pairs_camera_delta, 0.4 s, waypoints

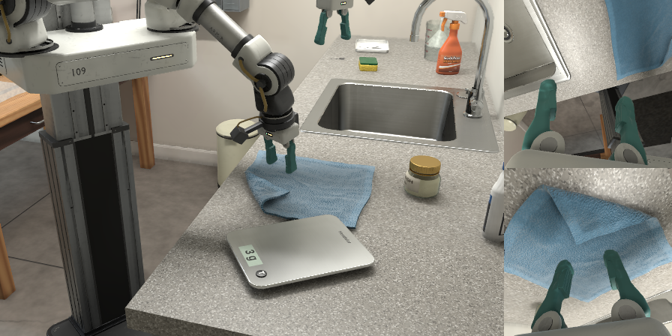R 59 -14 1092, 11 81 58, -69 -35 63, 38. L 186 -301 1232, 0 90 43, -78 27 -57, 72. Camera 538, 0 -90 -43

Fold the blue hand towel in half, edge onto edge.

R: position x=+0 y=+48 z=+23 | L: position x=+0 y=+0 z=+0 rotation rx=+0.0 ry=+0.0 rz=-0.1
